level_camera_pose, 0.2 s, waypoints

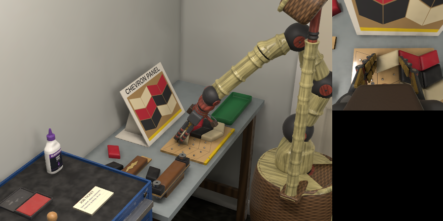R 76 1220 1979, -40 85 33, 48 -12 87, 73. Camera 1268, 0 49 87, 100 0 0
R519805745460585533548488587073

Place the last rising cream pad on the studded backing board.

R519805745460585534548488587081
